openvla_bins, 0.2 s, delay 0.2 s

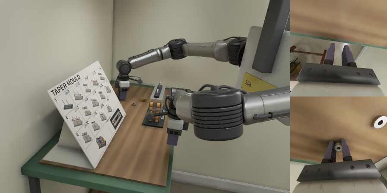R -134 -2 1316, -8 92 38, 34 38 -86, 19. L 105 165 866, -10 92 39, 18 -37 91, 23. Base. Camera 542, 8 -92 -38

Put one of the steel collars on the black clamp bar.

154 111 107 128 128 128 23 128 128 128 128 128 128 62 128 128 128
